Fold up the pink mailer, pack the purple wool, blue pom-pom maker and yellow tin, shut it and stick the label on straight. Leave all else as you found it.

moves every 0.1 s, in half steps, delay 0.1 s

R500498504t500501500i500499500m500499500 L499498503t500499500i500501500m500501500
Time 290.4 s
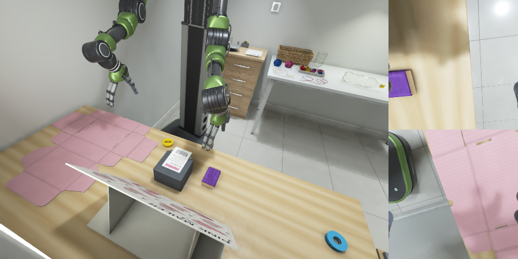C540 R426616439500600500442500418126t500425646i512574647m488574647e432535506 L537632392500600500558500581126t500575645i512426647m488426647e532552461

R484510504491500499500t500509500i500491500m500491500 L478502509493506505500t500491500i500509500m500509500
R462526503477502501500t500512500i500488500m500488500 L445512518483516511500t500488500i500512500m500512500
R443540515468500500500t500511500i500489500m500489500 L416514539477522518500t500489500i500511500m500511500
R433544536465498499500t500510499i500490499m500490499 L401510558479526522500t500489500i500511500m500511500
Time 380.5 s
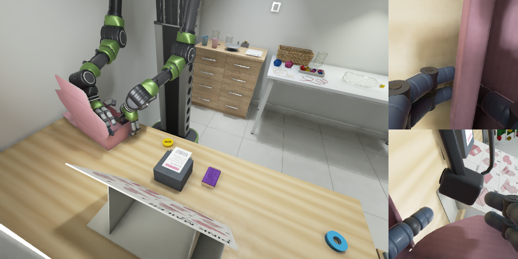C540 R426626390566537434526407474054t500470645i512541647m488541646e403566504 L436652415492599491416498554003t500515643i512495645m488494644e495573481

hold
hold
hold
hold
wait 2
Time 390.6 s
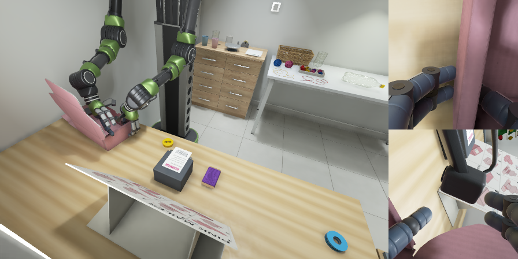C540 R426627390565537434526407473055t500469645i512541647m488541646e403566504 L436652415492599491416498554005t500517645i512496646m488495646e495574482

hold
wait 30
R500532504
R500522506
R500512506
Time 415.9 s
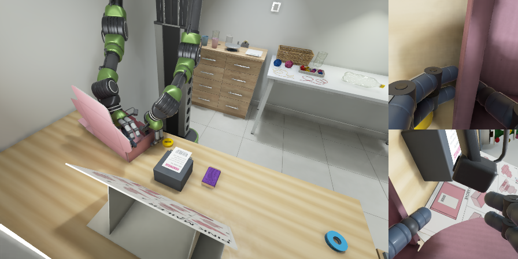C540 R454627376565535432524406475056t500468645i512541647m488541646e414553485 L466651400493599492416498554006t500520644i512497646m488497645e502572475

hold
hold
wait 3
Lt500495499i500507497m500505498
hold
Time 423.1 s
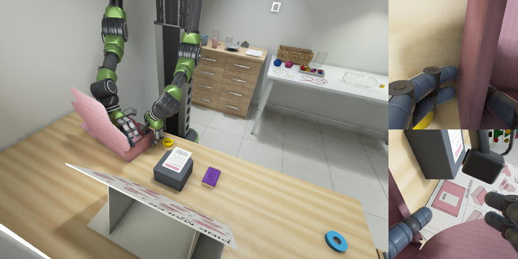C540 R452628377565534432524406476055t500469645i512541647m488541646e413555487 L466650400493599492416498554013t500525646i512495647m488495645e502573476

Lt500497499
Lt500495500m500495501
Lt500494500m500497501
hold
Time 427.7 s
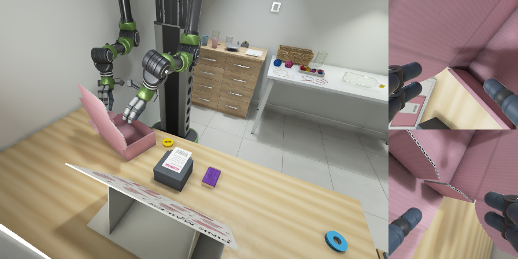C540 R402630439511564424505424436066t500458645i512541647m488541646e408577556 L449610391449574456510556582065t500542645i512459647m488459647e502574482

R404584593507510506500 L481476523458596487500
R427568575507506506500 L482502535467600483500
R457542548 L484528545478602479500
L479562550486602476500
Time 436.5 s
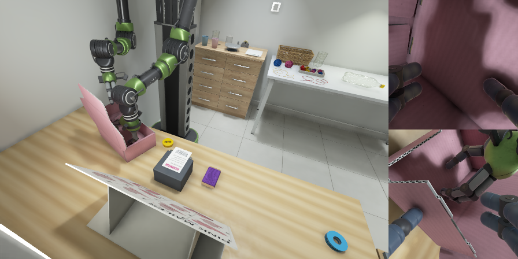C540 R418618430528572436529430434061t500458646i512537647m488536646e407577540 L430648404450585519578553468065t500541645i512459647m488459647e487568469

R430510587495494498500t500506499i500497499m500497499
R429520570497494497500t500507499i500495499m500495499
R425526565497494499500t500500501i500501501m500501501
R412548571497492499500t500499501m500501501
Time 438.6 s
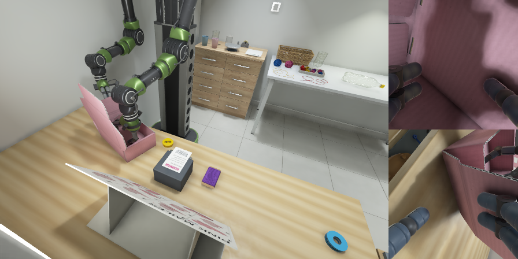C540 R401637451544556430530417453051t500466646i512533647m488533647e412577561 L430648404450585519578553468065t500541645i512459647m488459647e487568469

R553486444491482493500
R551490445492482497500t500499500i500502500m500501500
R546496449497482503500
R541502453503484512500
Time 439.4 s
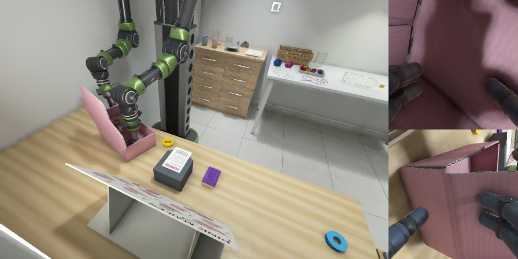C540 R416634436554555436540416462053t500465646i512535646m488534647e407578548 L430648404450585519578553468065t500541645i512459647m488459647e487568469

R517504478517494530500
R516504481519496531500
R514506481519496531500
R514506481520498533500i500501501
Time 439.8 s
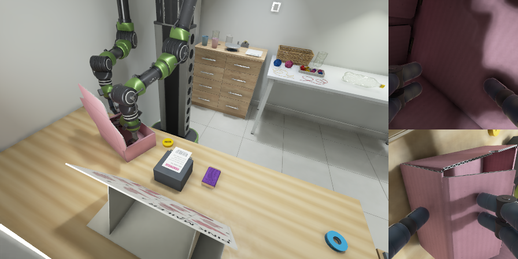C540 R418635433547567443554427458050t500466646i512533646m488533647e407577542 L430648404450585519578553468065t500541645i512459647m488459647e487568469

R513514484517500536500
R512522487515504541500t500501500m500499500
R511534489508506540500i500501502
R510546492503506538500t500504500i500498503m500496500 Lt500528498i500491499
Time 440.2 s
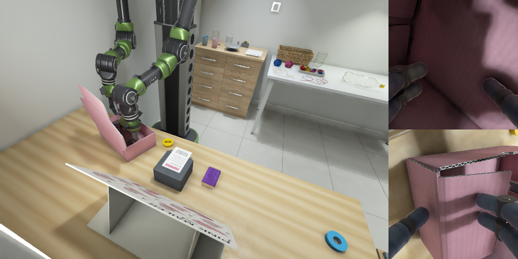C540 R420635431535579450566441453050t500466646i512532644m488533647e408577536 L430648404450585519578553468060t500539645i512466647m488459647e487567469

R508550493502508536500t500504500m500496500 Li500486499
R507550495505508534500i500498504 Lt500530498i500482499
R506532493507508534500t500504499i500499500 Lt500530498i500483499
R504522498510510530500t500507499i500496499m500497499 Li500486500
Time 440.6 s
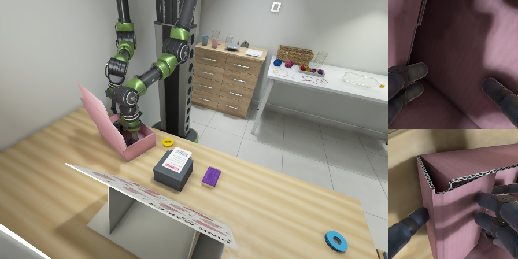C540 R420641431518585450574455450048t500466646i512533647m488530647e410576534 L430648404450584520578554468061t500540645i512464646m488460647e487568469

R503522501514510529500t500506499i500495499 Li500486500
R503520501518510527500t500506499m500497499 Lt500529497
R501518502520512527500i500494500m500497500 Lt500529497i500501500
R501516502521512526500i500494500 Li500507500
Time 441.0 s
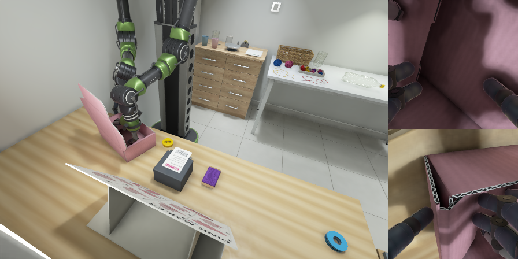C540 R421644431502589455577470444041t500471645i512533646m488527646e412575528 L430648404450585519578553468069t500541645i512451646m488459647e487568469

R499514503519510520500t500503500m500497500 Li500508501
R497512503515508515500t500503500i500495500m500497500
R495510504512506513500t500503500i500495500 Li500503500
R495508504510504509500t500503500i500495500m500497500
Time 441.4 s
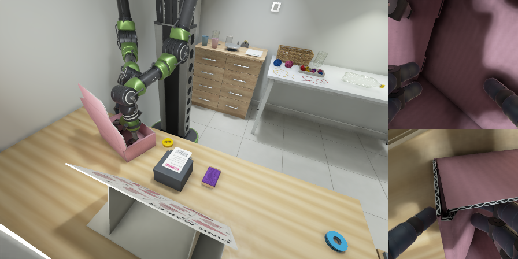C540 R420646432489593464576485437035t500475644i512529646m488525646e416573521 L430648404450585519578553468066t500541645i512457647m488459647e487568469

R496506502507502506500m500496500 Li500501500
Rt500503499i500494499m500495499
Rt500504499i500494499m500494499
Rt500505499i500493499m500494499
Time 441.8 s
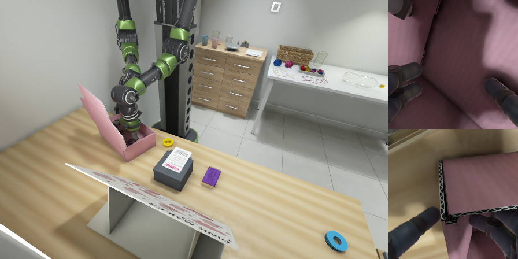C540 R420646432484594468576491435029t500478644i512527646m488523646e417572518 L430648404450585519578553468065t500541645i512459647m488459647e487568469

R499500498t500505499i500493499m500494499 L499502498500500500500
Rt500505499i500492498m500493498
Rt500506499i500492498m500492498
R500500500t500506498i500492498m500492498 Lt500524497
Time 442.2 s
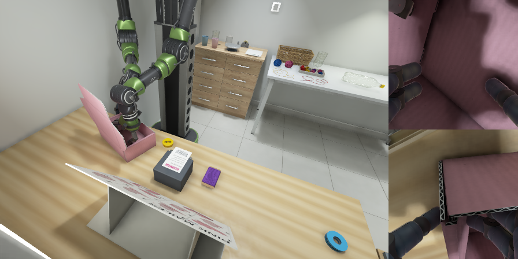C540 R420647432484594469576491435021t500483643i512522646m488520646e417572518 L429647404451585519579552467069t500546646i512459647m488459647e486568470

Rt500507498i500493499m500492498 Lt500519498
Rt500507498i500492499m500491498 Lt500516498
Rt500508497i500492498m500491497 Lt500514498
R500498504t500510497i500491498m500490497 L508526510505500507500t500512499
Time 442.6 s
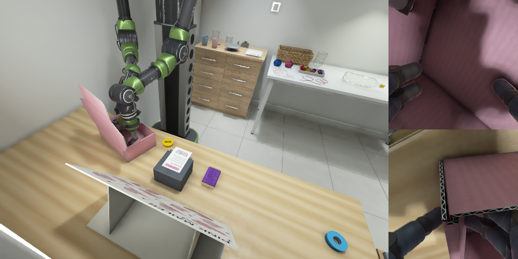C540 R420646432484594468576491435016t500485643i512519646m488517646e417572518 L429647403451585519579552467075t500551646i512459647m488459647e486568470

R499498509501502502500t500511496i500490497m500489497 L512542514506498510500t500510499
R498498512501504502500m500489496 L514546518507498512500t500509499
R496500512500506500500t500511496i500489497m500487496 Lt500509500
R496500510500506500500i500488496 L504542520
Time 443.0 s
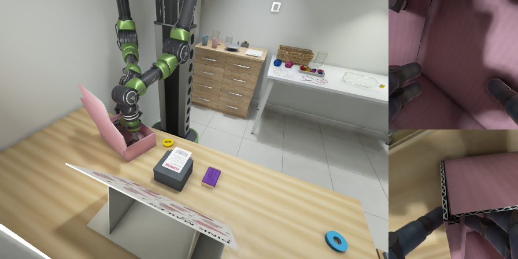C540 R420646432483593469575491435015t500486643i512519646m488517646e417572518 L431648403450584519578554467067t500543645i512459647m488459647e487568469

L499536520507500508500t500515501
hold
Lt500519501
Lt500520501
Lt500521501
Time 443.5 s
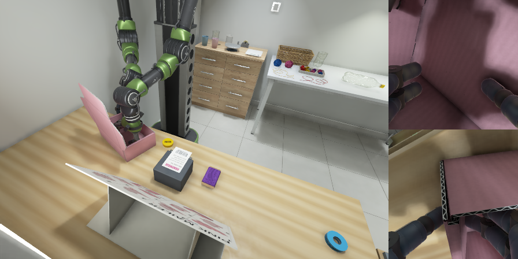C540 R420646433483593468574491433015t500487644i512519646m488517647e417572519 L432649403450584519578554467062t500539644i512459647m488459647e488568469

hold
Lt500522501
Lt500523501
hold
L495534519
hold
Rt500516492i500484494m500481492
R499500503t500522488i500479491m500476489
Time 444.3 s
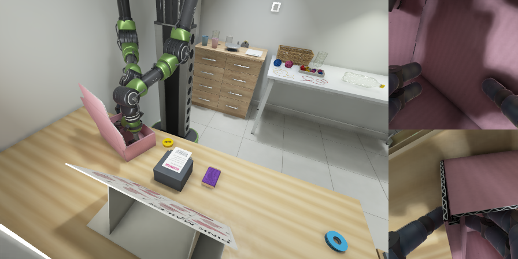C540 R420646433483593468574491433014t500487643i512519646m488518647e417572519 L432648403450584519578554467063t500539645i512459647m488459647e488568469

R501498502i500478491
Rt500523487i500478491m500475489
Ri500481492
Rt500521488i500487495m500481492
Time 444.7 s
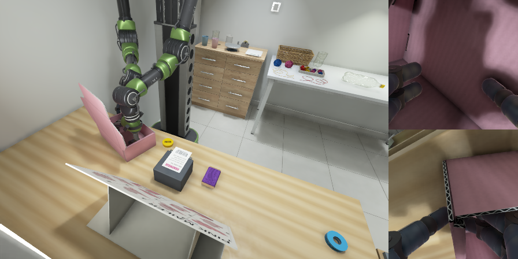C540 R419647434483593469574491433003t500490642i512511644m488511644e416572519 L432648403450585519578553467063t500540645i512459647m488459647e487568469

hold
hold
hold
Rt500520490i500488495m500482492 L495522519
Rt500515493i500492497m500486494 L495508519
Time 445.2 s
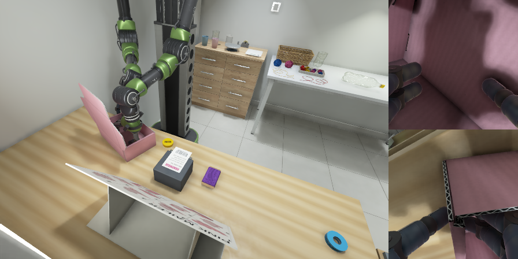C540 R419647434483593469574491433003t500490642i512511644m488511645e416572519 L432648403450585519578553467064t500540645i512459647m488459647e487568469

Rt500512495i500495499m500489496 L497492519
Rt500510496i500497499m500491496 L497478519509500511500
Rt500508497i500498500m500492497 L480450525520502522500
Rt500507497i500499500m500493497 L458420530531506535500t500511499
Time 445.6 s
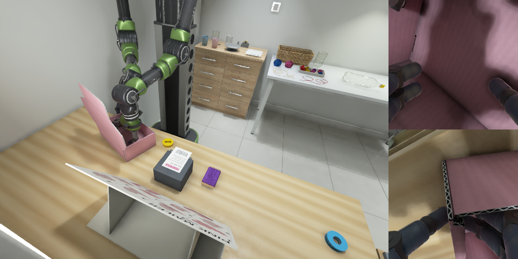C540 R419646434483594469574491433004t500490643i512511645m488511645e416573519 L430646405449583521577555467073t500549647i512459647m488459647e488569471

Ri500499500m500493498 L437396537538514551500t500499500
L427388543541520563500t500486500
Rt500507498 L418394542537526574500t500484500
Rt500506498 L412408538529524577500t500487500
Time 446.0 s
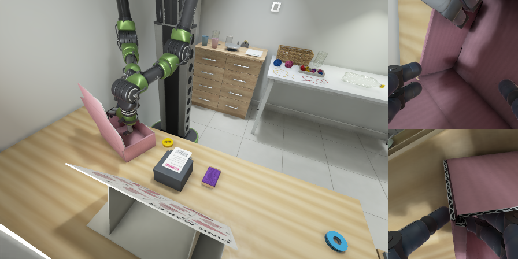C540 R420646433483593469574491433005t500490643i512512645m488512646e417572519 L422633410434565537561575475079t500555646i512459647m488459647e489568469

L406440545519518561500
L412478555t500497500
L431506554
L457522542
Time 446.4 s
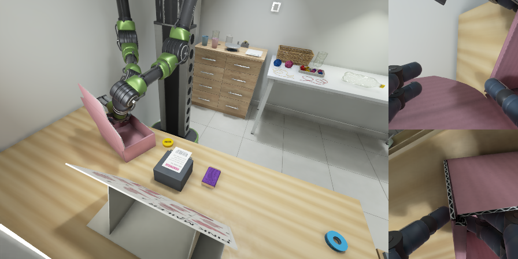C540 R420646433483593469574491433005t500490643i512513645m488512646e417572519 L408621417422535552529594481066t500543646i512459647m488459647e487566466

L479528522
L493530509
L501530502
L506534500
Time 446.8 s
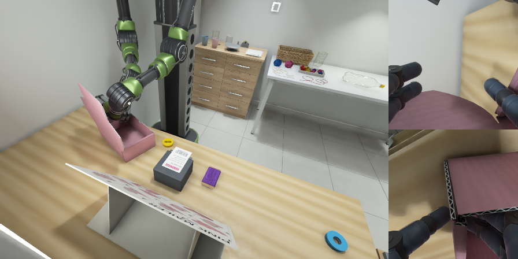C540 R420646433483593469574491433005t500490643i512513645m488512646e417572519 L402625422421532553527595482065t500541646i512459647m488459647e485566467

L507540497t500504500
L507544497t500510500
L506538498t500516501
Lt500524502
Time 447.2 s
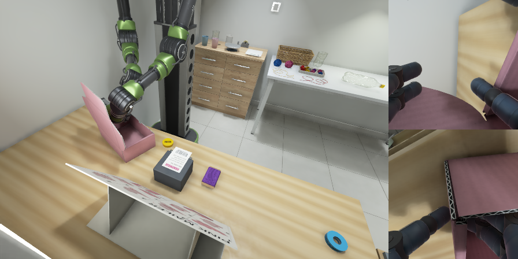C540 R420646433483593469574491433006t500490643i512513646m488512646e417572519 L404629421421533552527594481049t500525643i512459647m488459647e484565465

Lt500531502
Lt500537502
Lt500541501
Lt500545500
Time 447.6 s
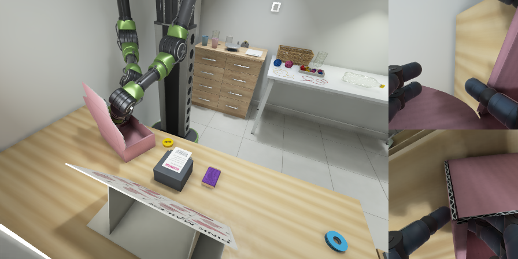C540 R420646433483593469574491433006t500490643i512513646m488512646e417572518 L404630421421533552527594481045t500521642i512459647m488459647e484564464

L502522504t500549499
Lt500551498
Lt500551497
Lt500550497
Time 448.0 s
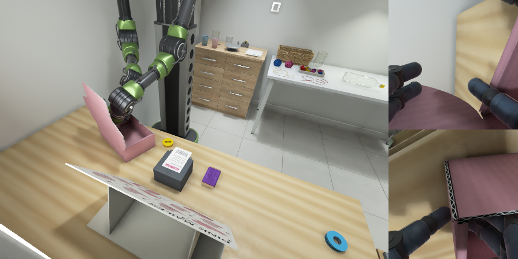C540 R420646434483593469574491433006t500490643i512513646m488513647e417572518 L404629421421533552528594481049t500525643i512459647m488459647e484564464

Rm500491496
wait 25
Rt500505498m500490495
hold
hold
hold
hold
hold
hold
hold
hold
hold
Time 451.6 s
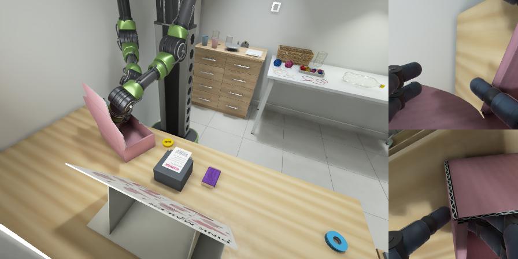C540 R420646434483593469574491433006t500490643i512513646m488512646e417572518 L404629421421534552528594481050t500526644i512459647m488459647e484564464

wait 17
L497504508501504502500
Ri500498500 L492476512501506502500
L490454513500508500500
L498446505498504496500
R498498501500502500500 L525446483492494486500
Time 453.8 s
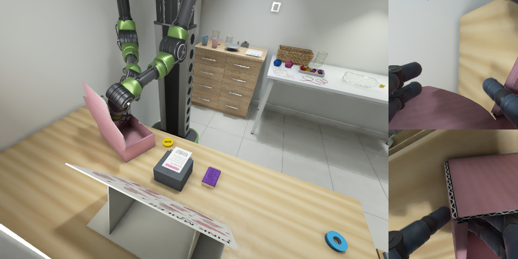C540 R420646433483594469574491433006t500490643i512513646m488512646e417572519 L402625422423534553528594480070t500546646i512459647m488459647e484566466

Rt500504499m500492497 L556452462487482479500t500515496
Rt500501500i500501500m500497499 L576462449486476476500t500504498
Rt500499500m500501500 L582476447487476479500t500486503
Rt500498500i500503500m500502500 L583486449490480480500t500475504
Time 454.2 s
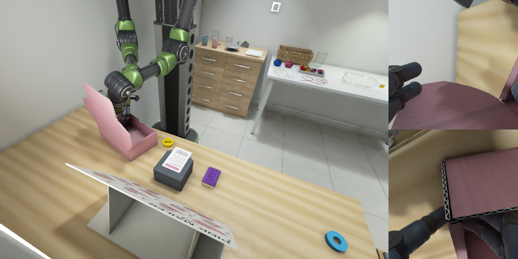C540 R419646433483594469573491432006t500490644i512513646m488513646e417572519 L408617417423544546538590477095t500571642i512459647m488459647e488568470

Rt500497500i500504500m500503500 L585494450488482481500t500492503
Rt500496500i500505500m500504500 L607508465479484474500t500494502i500503500m500503500
Rt500490501i500508500m500508500 L631522483467488466500t500495500i500499500m500499500
R501500502t500490501 L652534501457490457500
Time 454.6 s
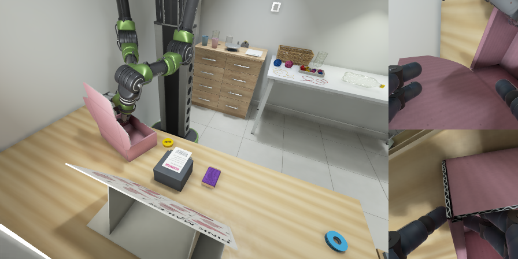C540 R420646433483594469573491432013t500487644i512517646m488517646e417572519 L422616408424555534550583476079t500555646i512459647m488459647e493570472

R502496504t500494501i500503500m500503500 L662536505451494453500t500497500i500501500m500501500
R498478501t500493501i500505500m500505500 L663538509449496450500t500498500i500499500m500499500
R496456500 L663536509450498447500t500495500i500499500m500499500
R494424496t500487500i500512500m500512500 L662536511451500444500t500495500
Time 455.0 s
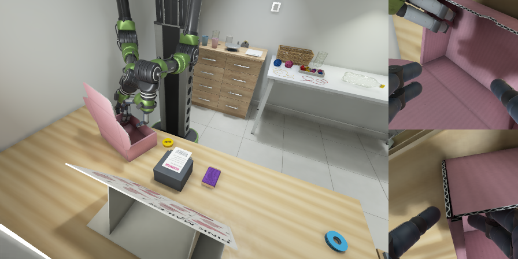C540 R420645433483594469573491432029t500477645i512523646m488523646e417572519 L447622408439578515568562461073t500549646i512459647m488459647e501575486

R495406498t500490500 L663536513452502440500t500500499
R497422499i500507500m500507500 L657544520455504437500t500498500
R499454503 L644552525459504437500
R499482503 L602542521472504453500
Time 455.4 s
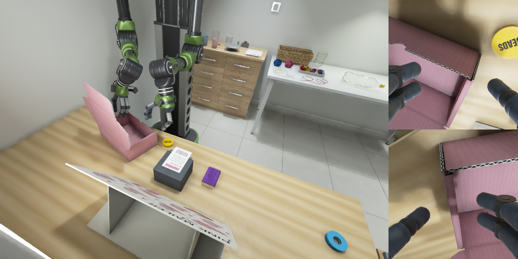C540 R419633432483594469573491432051t500466645i512533646m488533647e416573520 L473629408465593492582526449070t500546645i512458647m488458647e508578503

L557526513
L521510504493502488500
L505504502
hold
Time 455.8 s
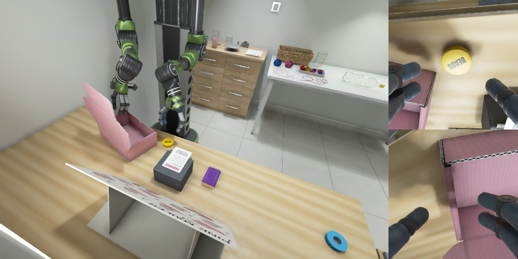C540 R419631433483594469573491432052t500465645i512534646m488534647e416573520 L486634411484597481584503446068t500544646i512458647m488458647e511577511

hold
hold
hold
R500498506
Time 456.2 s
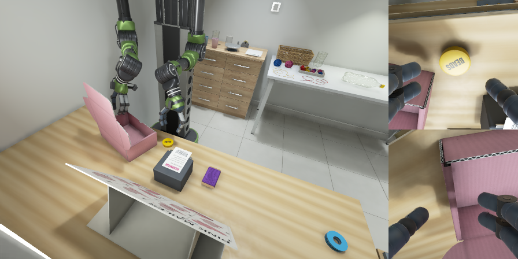C540 R419631432483594469573491432052t500465645i512534646m488534647e416573520 L487634410485597481584502446068t500544646i512458647m488458647e511577511

R499498507
hold
R500498504
hold
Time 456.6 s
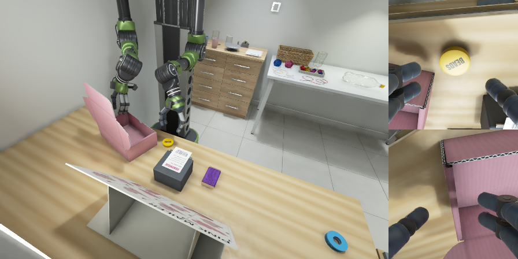C540 R419630433483594469573491432052t500465645i512534646m488534647e416573521 L486634410485597481584502446068t500544646i512458647m488458647e511577511

hold
L497532497498500496500
L494564490496500495500
L491588484
L491590482
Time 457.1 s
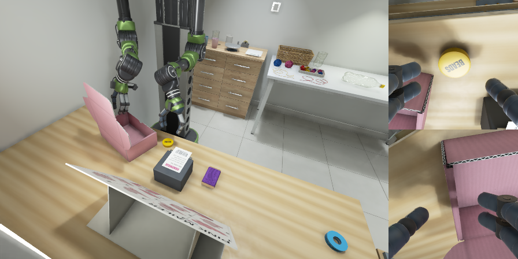C540 R419630433483594469573491432052t500465645i512534646m488534647e416573521 L486638410486597480584501446068t500544646i512458647m488458647e511577510

L492576486
L491558489
L494536496
hold
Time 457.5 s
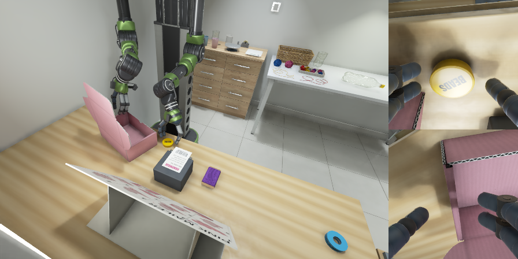C540 R419630433483594469573491432052t500465645i512534646m488534647e416573521 L485651407487597480584500446068t500544646i512458647m488458647e509578506

hold
Lt500496500i500504500m500504500
Lt500488500i500512500m500512500
Lt500488500
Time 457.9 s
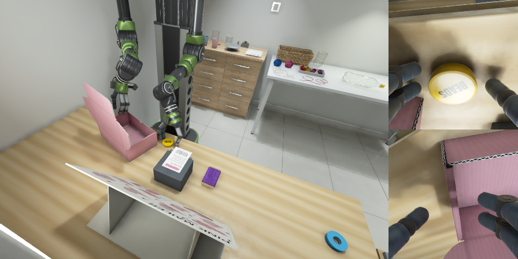C540 R419630433483594469573491432052t500465645i512534646m488534647e416573521 L484653407487597479584500445067t500543646i512459646m488459647e509578505

Lt500493499i500508500m500506500
Lt500482495i500516497m500514497
Lt500477493i500519496m500518495
Lt500480494i500515497
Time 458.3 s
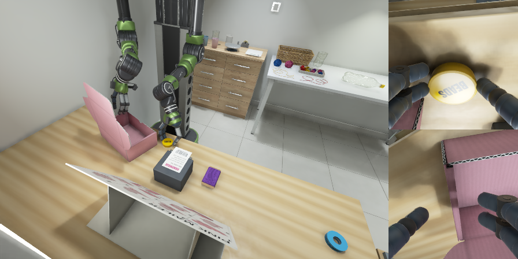C540 R419630433483594469573491432052t500465645i512534646m488534647e416573521 L484653407486597479584500446046t500532645i512469646m488467647e509578505

Lt500483496m500517496
L501496502t500487497i500508499m500515497
L502480504t500489498i500506499m500513498
L502458506t500490498i500505499m500511498
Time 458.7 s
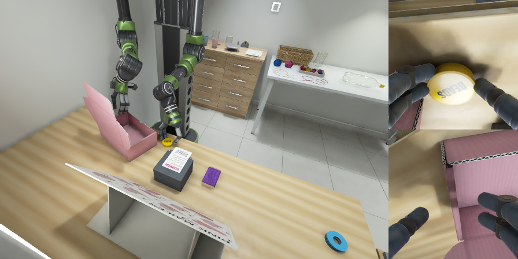C540 R419630433483594469573491432052t500465645i512534646m488534647e416573521 L484653407487597479584500446043t500530644i512473646m488467646e509578505

L504424509t500492499i500504500
L505402513i500503500m500510499
L505418511t500493499
L503450507i500502500m500509499
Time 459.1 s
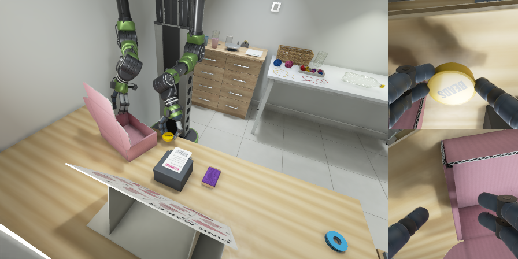C540 R419630433483594469573491432052t500465645i512534646m488534647e416573521 L485642408487597479584500446044t500531645i512473646m488467647e510578508

Lt500495499m500508498
L501492502t500496500i500501500m500507499
hold
Lt500496500m500506499
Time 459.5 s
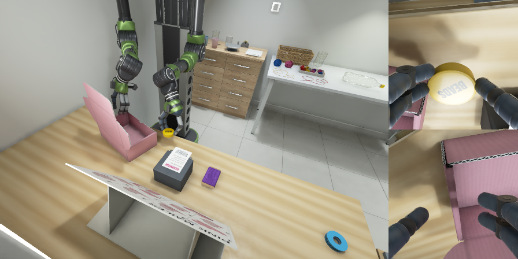C540 R419630433483594469573491432052t500465645i512534646m488534647e416573521 L485638408487597479584500446045t500532645i512472646m488467647e510577509

Li500500499
R481482501490500497500 L489476494t500497499i500499500m500505499
R450456499473500498500 L468436481501502502500
R422422500457508496500 L441400468500504504500m500506499
